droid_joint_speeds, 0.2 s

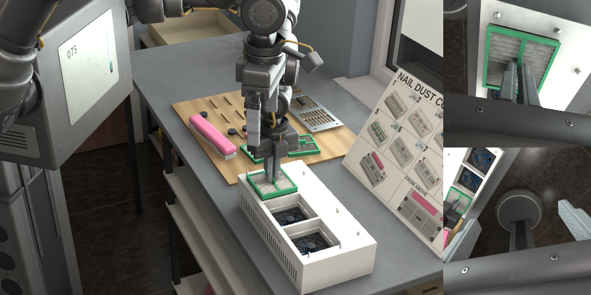R joints 148 -1 -146 97 -27 53 -172, 518 -99 434, 0 0 -100, 0 -100 0, 110. L joints 93 25 -111 109 -71 -4 123, 472 179 121, 0 0 -100, 76 65 0, 5. Torso joints 766. Base. Camera 752 -1014 988, -27 80 -54, 95 31 -1

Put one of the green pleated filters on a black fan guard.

[0.00, -0.01, 0.00, -0.01, 0.00, 0.00, 0.00, 0.00, -0.02, 0.01, -0.01, -0.02, 0.01, -0.02, -0.03, 1.00, 0.000, 0.000, 0.000, 0.00]
